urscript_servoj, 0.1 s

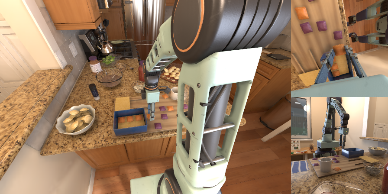R joints -6 13 -3 119 1 55 91, 391 26 1041, -12 0 -99, -99 -3 12, 42. Torso joints 411. Base. Camera 1 122 1553, 72 -12 -68, -16 -99 0
servoj([-0.1125, 0.2247, -0.0490, 2.0842, 0.0198, 0.9521, 1.5915])
rq_move(177)
set_torso([0.411])
set_base([0.000, 0.000, 0.0000])

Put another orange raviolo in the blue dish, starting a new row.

servoj([-0.1978, 0.2739, -0.0037, 1.9948, 0.0442, 1.0311, 1.7165])
rq_move(181)
